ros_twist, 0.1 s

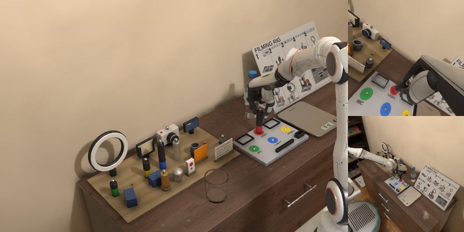R 616 -264 914, 0 0 -100, 100 1 0, 13, tips 22 42 176, 23 90 178, 10 63 99, -14 59 88, -31 58 79. Base. Camera -320 829 1862, 67 -49 -55, -62 -78 -7

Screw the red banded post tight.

twist: {linear: {x: 0.000, y: 0.000, z: 0.000}, angular: {x: 0.00, y: 0.00, z: 0.00}}
gripper: {position: 0.012}
thumb: {thumb_x: -0.066, thumb_y: 0.024, thumb_z: 0.001}
index: {index_x: 0.060, index_y: -0.024, index_z: 0.001}
middle: {middle_x: 0.000, middle_y: 0.000, middle_z: 0.000}
ring: {ring_x: 0.000, ring_y: 0.000, ring_z: 0.000}
little: {little_x: 0.000, little_y: 0.000, little_z: 0.000}
cmd_vel: {linear: {x: 0.000, y: 0.000}, angular: {z: 0.00}}
